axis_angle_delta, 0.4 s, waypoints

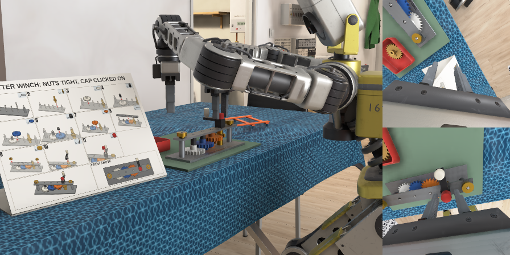R 412 -47 116, 0 0 -100, -22 -98 0, 38. L 441 256 180, 0 0 -100, -48 88 0, 41. Base. Camera -129 1415 367, 40 -90 -19, -92 -40 0

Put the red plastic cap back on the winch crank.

right position: -0.2 -0.2 3.0; rotation: -0.71 0.69 0.13 0.2
left position: 0.0 0.0 0.0
